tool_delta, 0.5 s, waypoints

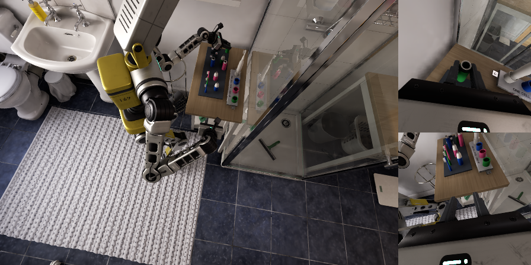R 109 838 394, 15 58 80, 98 0 -19, 39. L 244 885 975, 86 49 12, 14 0 -99, 26. Base. Camera 973, 5 93 37, 100 -5 0

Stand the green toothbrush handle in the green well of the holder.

R500500500500500500500 L542600472476500514475 B500500500
